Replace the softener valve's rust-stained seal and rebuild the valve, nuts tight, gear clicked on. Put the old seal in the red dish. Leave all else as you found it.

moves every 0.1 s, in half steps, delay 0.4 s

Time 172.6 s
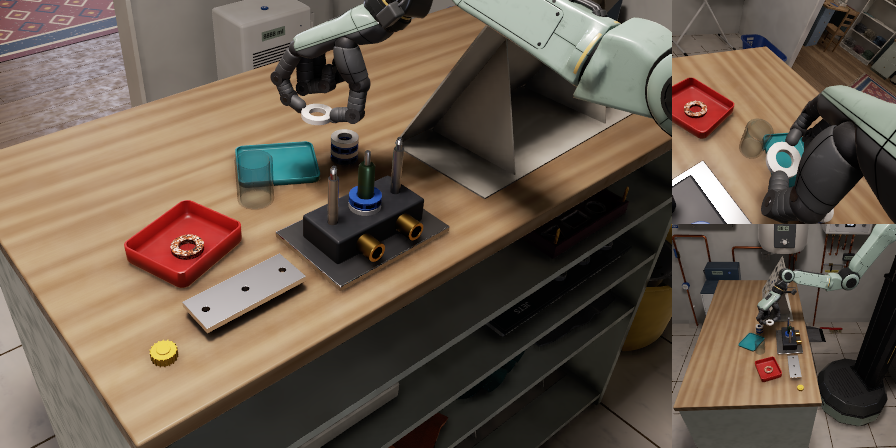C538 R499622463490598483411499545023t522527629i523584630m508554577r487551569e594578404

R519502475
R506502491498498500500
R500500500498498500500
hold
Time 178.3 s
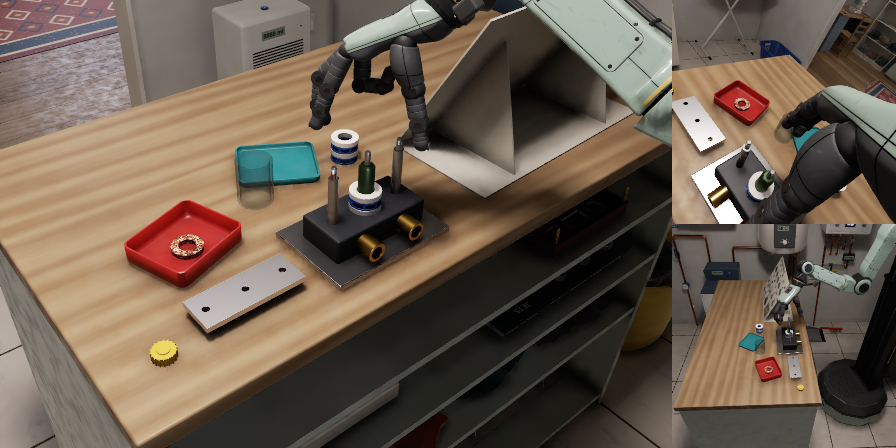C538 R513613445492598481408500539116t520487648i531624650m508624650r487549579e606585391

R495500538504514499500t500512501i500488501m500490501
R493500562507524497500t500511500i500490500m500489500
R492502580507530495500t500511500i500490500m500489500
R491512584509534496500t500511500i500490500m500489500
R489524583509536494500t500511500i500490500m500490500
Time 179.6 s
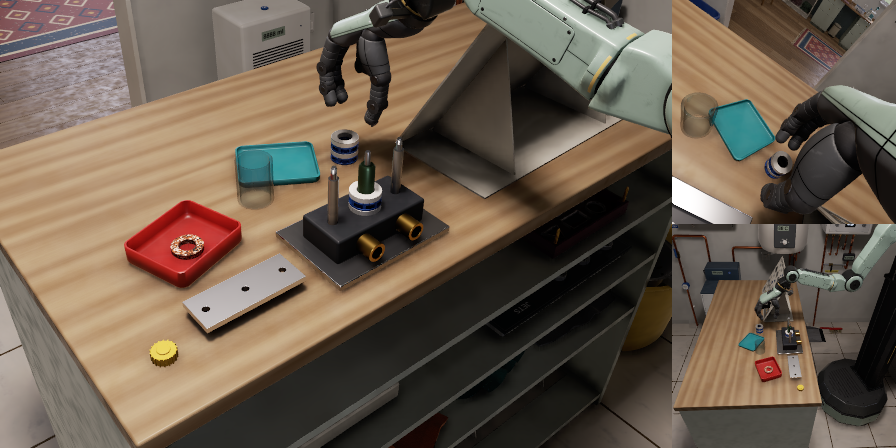C538 R510625480496600494439502579057t520519649i531593650m508595650r487549579e595579402

R499508508504506499500t500499500
hold
hold
R500500500
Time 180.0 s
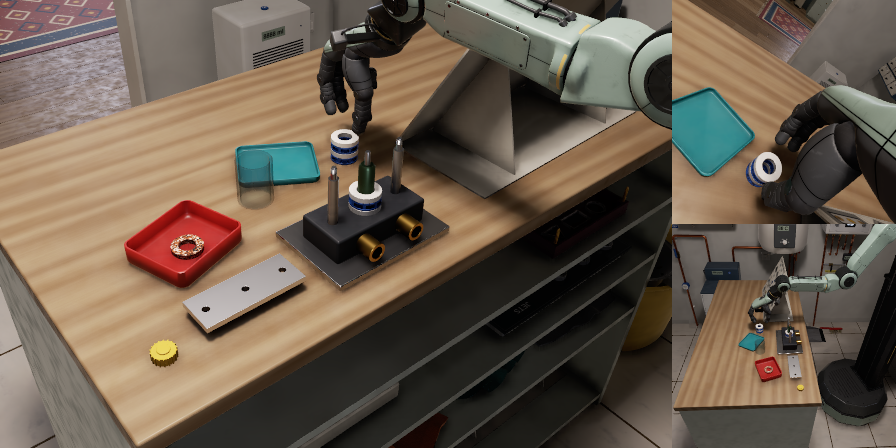C538 R508636492500600498457502590052t520521648i531590650m508593649r487549578e588574408

R500508500
R500522500
R498540498
R498558498
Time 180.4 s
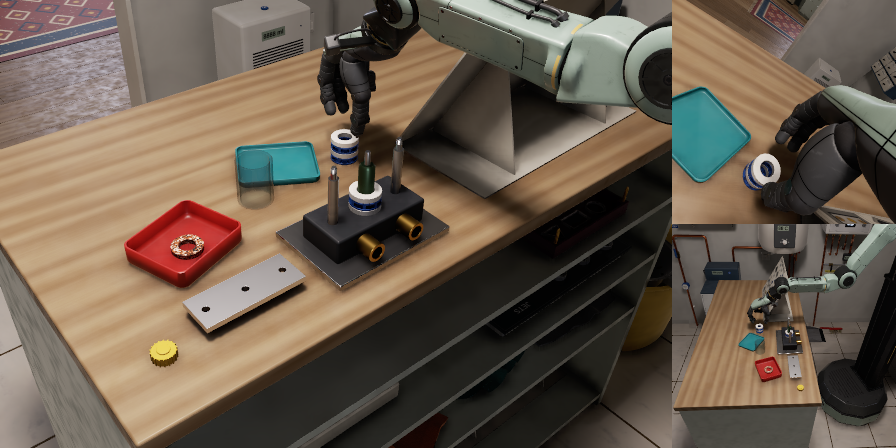C538 R508637493500600500460500591053t519520648i531592650m508593650r487549580e587573408

R500562500
R500548502
R500528502502500502500
hold
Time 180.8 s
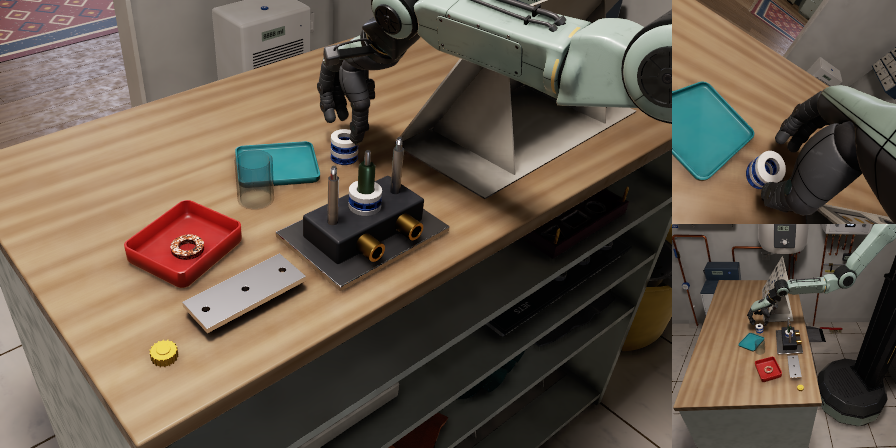C538 R508641493501600500459500591053t519520648i531592650m508593650r487549580e586573409

hold
R502502498
Rt500503500i500497500m500497500
Rt500506500i500493500m500494500
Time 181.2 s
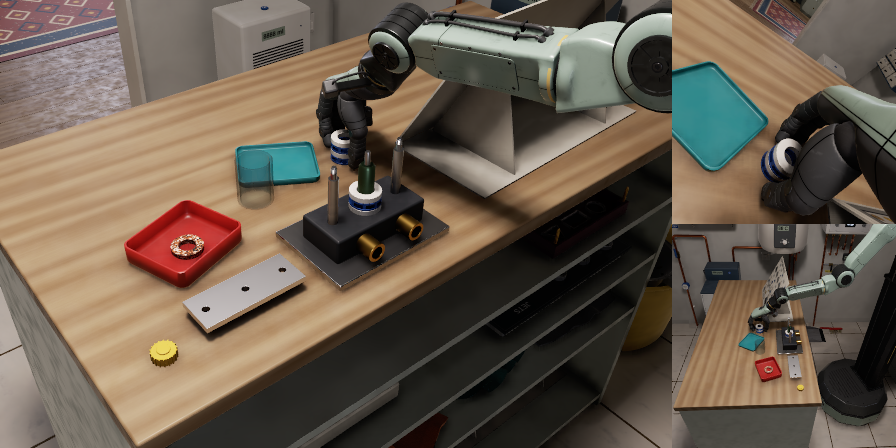C538 R507652493500600500459500591053t519520648i531592650m508592650r487549580e584571410

Rt500509500i500490500m500491500
Rt500507500i500497500
Ri500499500m500499500r500500499
Rt500508499i499497499m500498499r500500496
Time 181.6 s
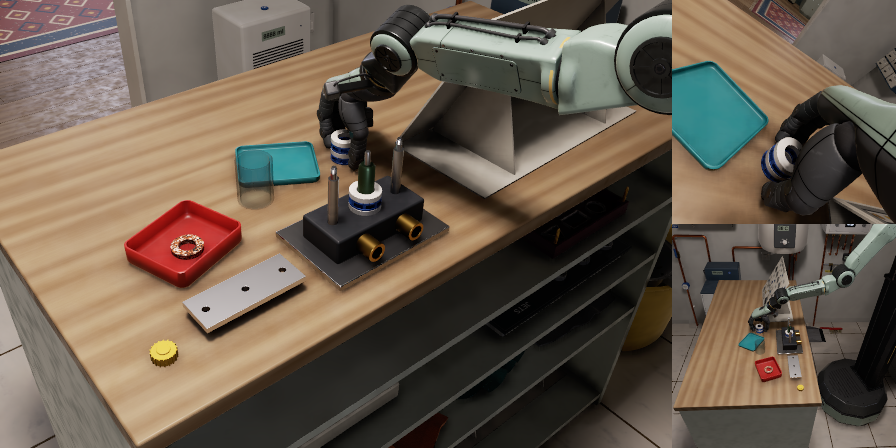C538 R508652493500600500459500591052t520521648i531591650m508592650r487549580e585571410

Rt500511498i499495499m500496499
Rm500496499r500500496
Rt501511498i500494499m500495499r500500497
Rr500500497
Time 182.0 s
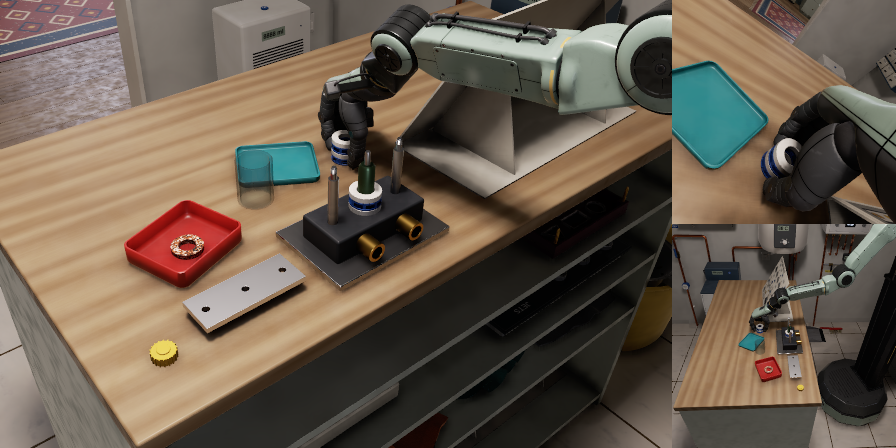C538 R508652493500600500459500591040t520526649i531585650m508584650r487549580e585571410

Rr500500497
Rr500501497
hold
R500498500r500501497
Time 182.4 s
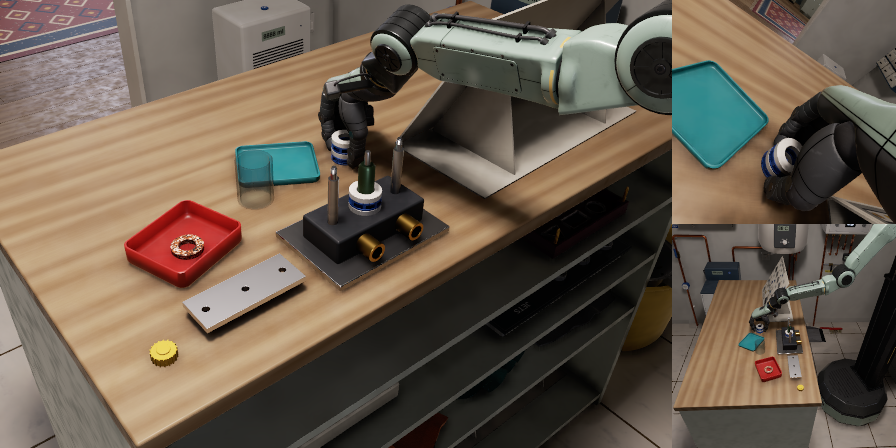C538 R508652493500600500459500591037t520528648i530584650m508584650r487549574e585571410

R500484500
R499466494500498500500
R502446476500496500500t501511498m500495498r500502498
R506434458500494500500
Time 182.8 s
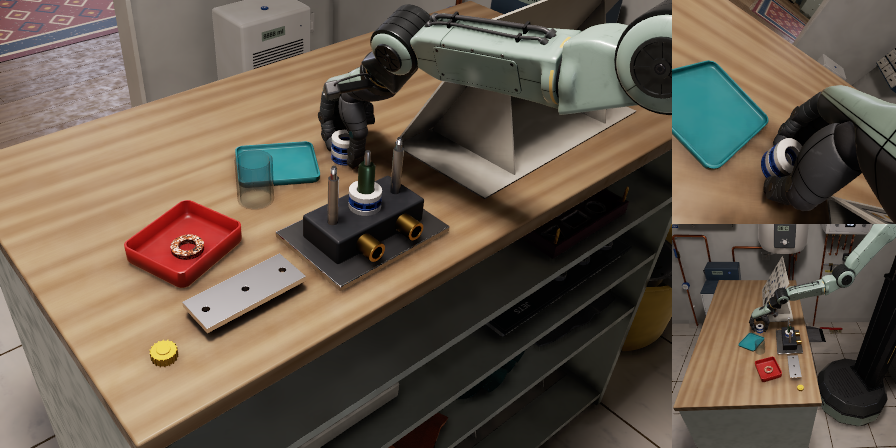C538 R508652493500600500459500591037t520527648i531583650m508584650r487550571e585571410

R506430446500490500500
R507430438500488500500
R508432434498488498500
R506430434498488498500
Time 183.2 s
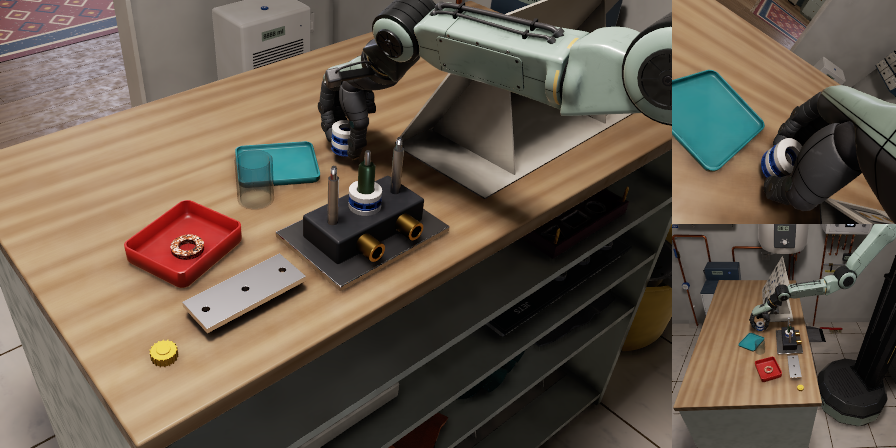C538 R508645491500600500458500591037t520528648i531583650m508584650r487551568e588574407

R506430432498488500500
R509438426498488500500
R509452416498488498500
R510468412498488498500
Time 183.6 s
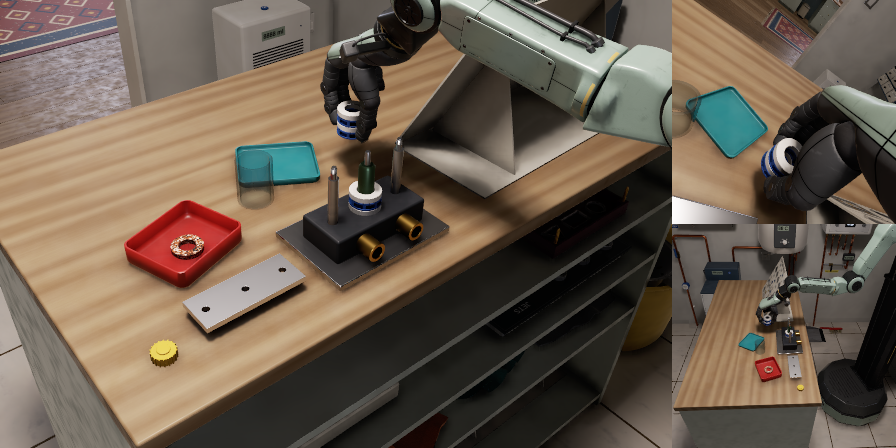C538 R510630477500600501451499587037t520528648i531583650m508583649r487552567e595580398

R509484414496488499500
R507496426496490499500
R505500448498492500500
R504500468
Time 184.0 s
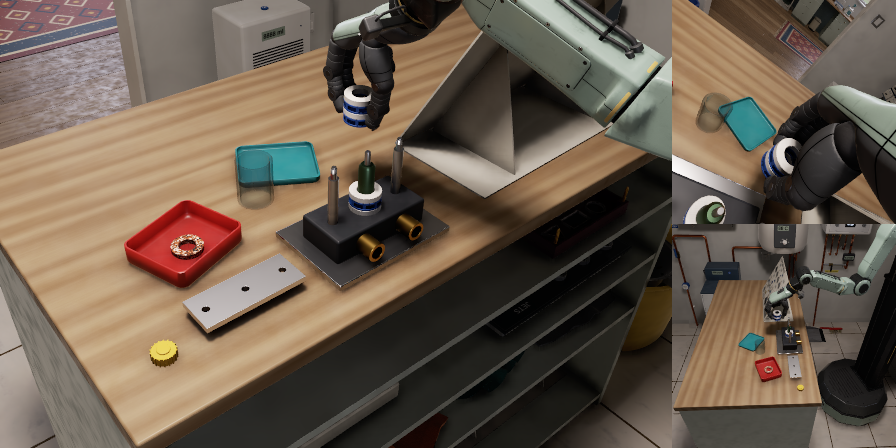C538 R512616461499600501444498583037t520528648i531583650m508583649r487552567e600584390

hold
hold
hold
R498514502498500498500
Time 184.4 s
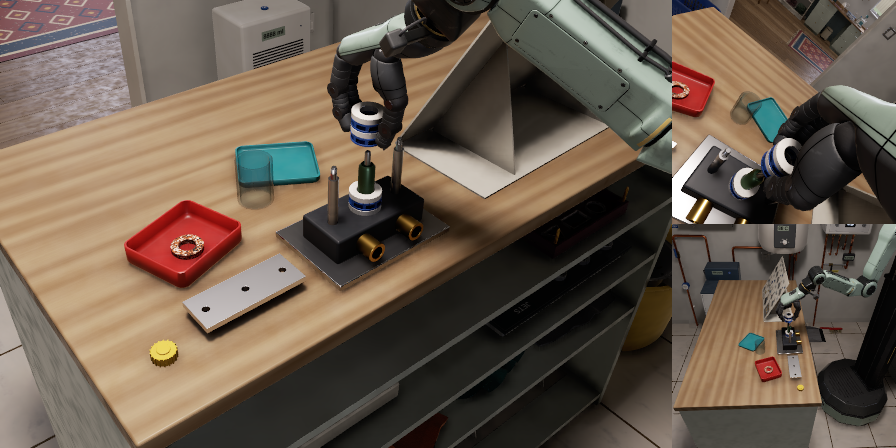C538 R513614447499600501438499579037t520528648i531583650m508583649r487552567e606586383

R498528502
R498540500
R500550500
R500554500
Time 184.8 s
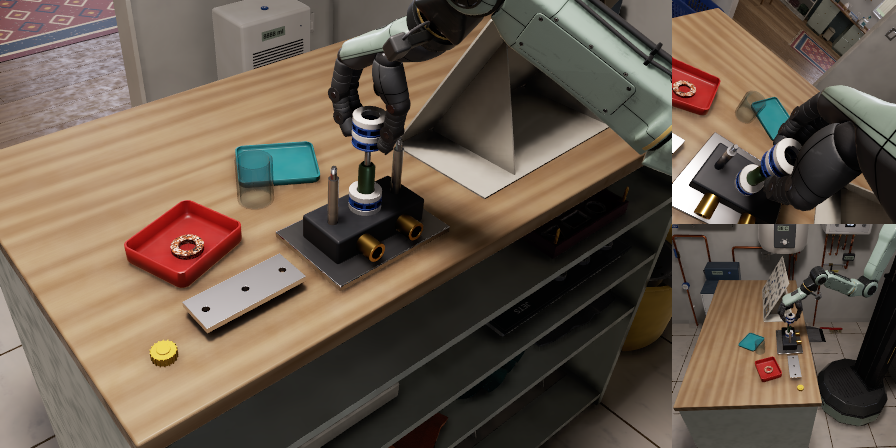C538 R514614444500600500437499578037t520528648i531583650m508583649r487552567e607586383

R502552500
R500542500
R500530500
R500516500
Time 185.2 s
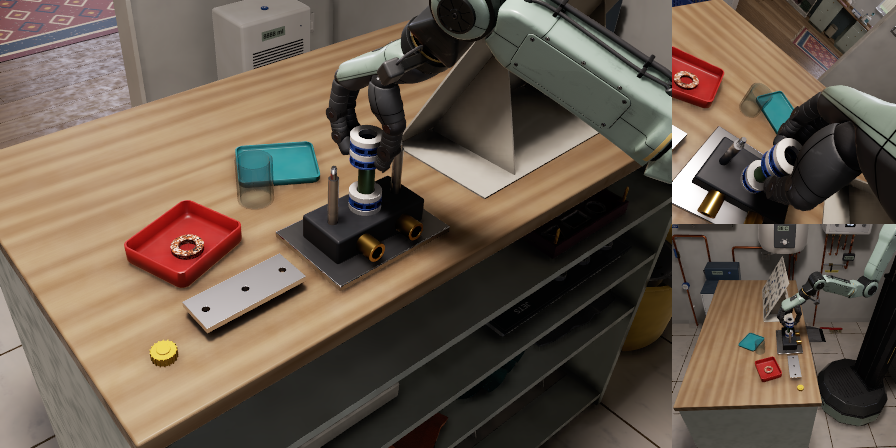C538 R513623444501600500437501578037t520528648i531583650m508583649r487552567e608587382

Rt501509498i499496499m500497499
Rt500503500i500499500m500499500
Rt500499500i500501500m500501500
hold
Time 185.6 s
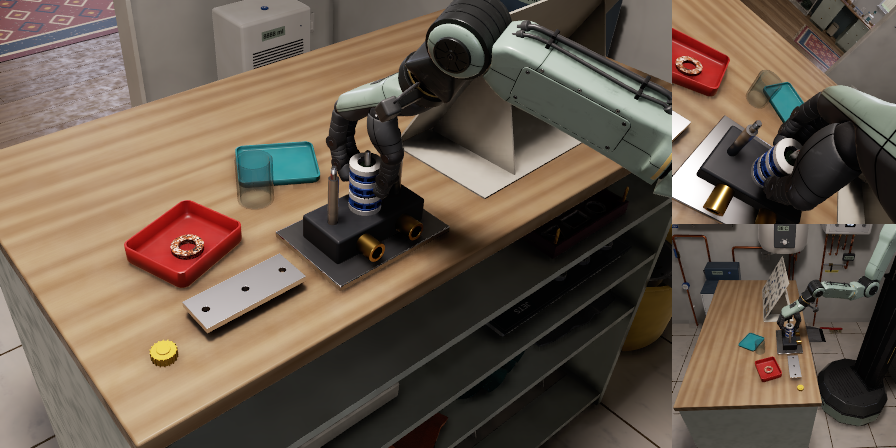C538 R513632444501600499437501578037t520527649i531583650m508583649r487552567e609587381

Ri500501500m500501500
Rt500499500i500501500m500501500
Rt500497500i500503500m500503500
Rt500495500i500505500m500505500r500498504
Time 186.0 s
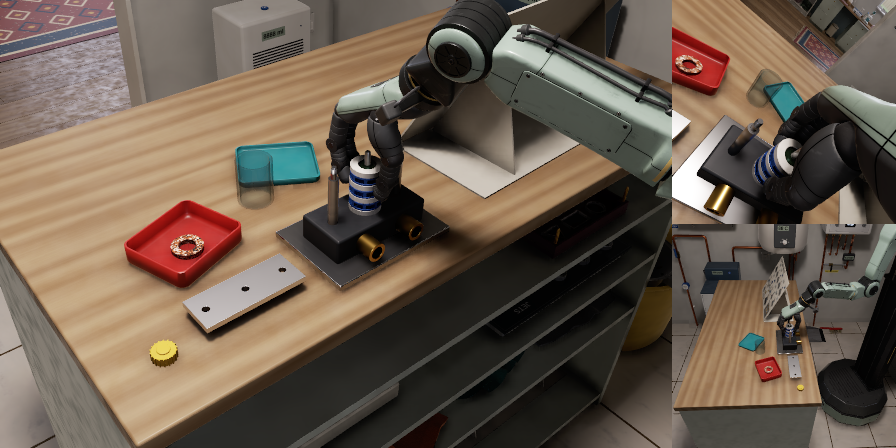C538 R513633444500600500437500578039t520526649i531584650m508584649r487552567e609587381

Rt500497500i500505500r500497507
Rr500497508
Rm500501500r500499507
Rr500500505
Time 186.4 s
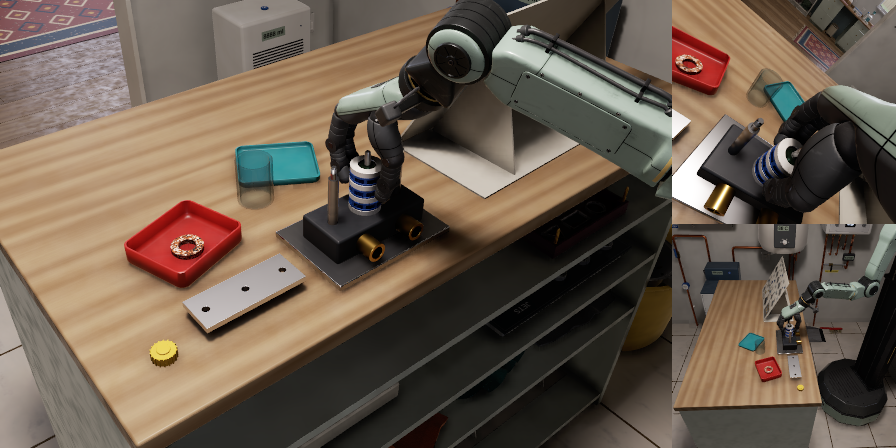C538 R513633444501600500437501578044t519524649i531586650m508586649r487552567e610587381

Rr500500503
Rr500500502
hold
R500498500
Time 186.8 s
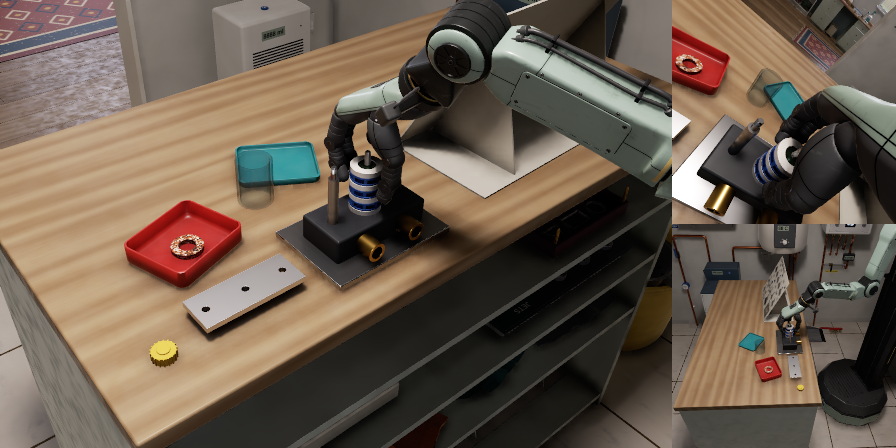C538 R513633444501600500437501578050t519521649i531590650m508590649r487548577e610587381

R500484500
R500464500
R500438500
R495420503t500498500i500502500m500503500
R471426515t500495500i500506500m500506500
R444450528t500494500i500506500m500506500
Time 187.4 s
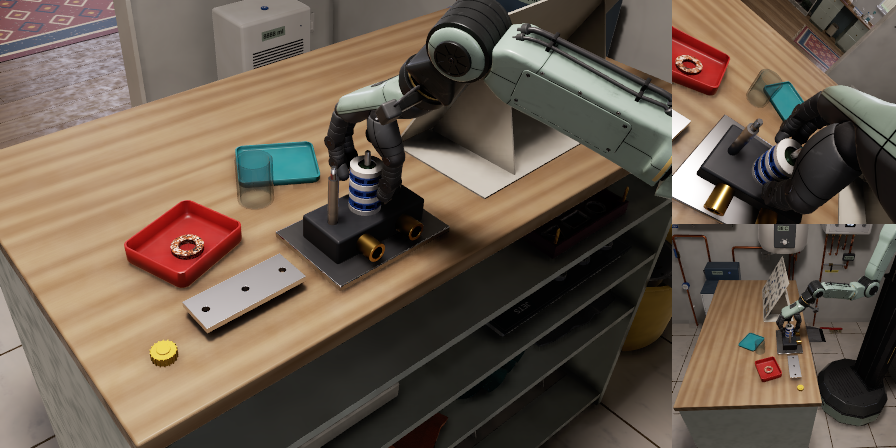C538 R513632444501600500437501578050t519521649i531590650m508590649r487549579e609587381

R421486541
R410518547
R413536545
R419540542
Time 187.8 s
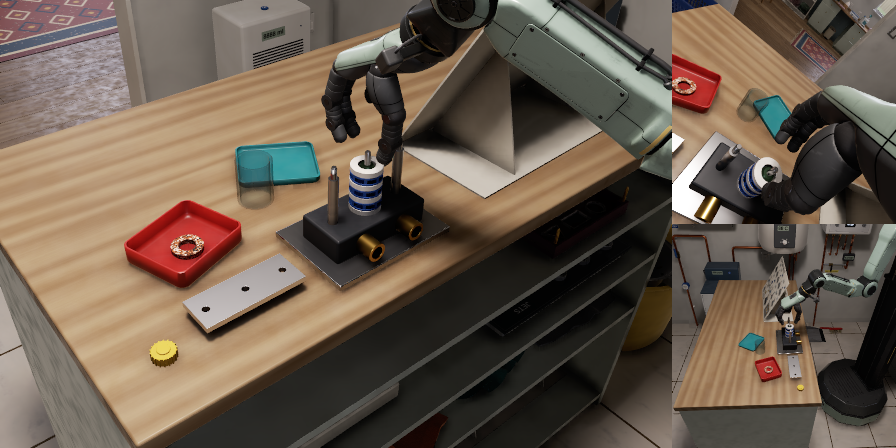C538 R511617445500600500437500578055t519519649i531593650m508593649r487549579e604586384

R428540538
R433538535
R442532530
R457524523
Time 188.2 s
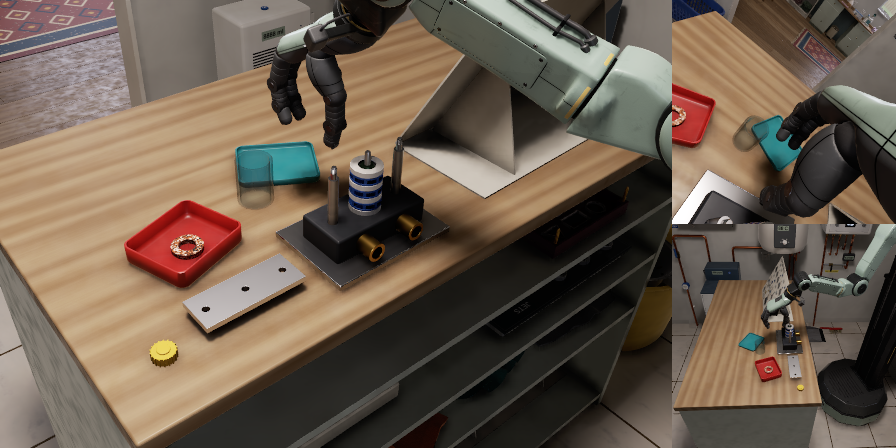C538 R493619455502600499437502578062t519515649i531597650m509597649r487549579e588579393

R476516512
R491506504
hold
hold
